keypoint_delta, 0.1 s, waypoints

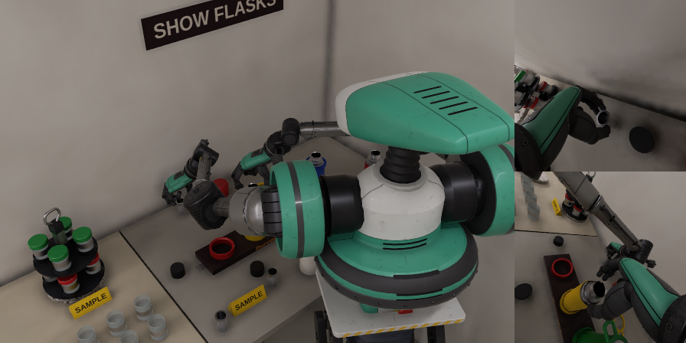R -45 915 1147, -2 100 -1, -98 -2 19, 58, tips 15 10 124, 24 83 125, 6 83 125, -10 40 65, -22 39 59. L -292 1059 1271, -1 100 1, 100 1 -2, 29, tips 15 -24 125, 24 -69 126, 6 -68 125, -10 -40 66, -22 -39 60. Base. Camera 1116, -2 60 80, 100 3 0

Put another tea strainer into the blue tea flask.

R500500500504500499496500501t500499499i500501500m500501500r500501499l500500501 L499500501507499498498500498t500501500i500499500m500504500r500500500l500500500 B500500500
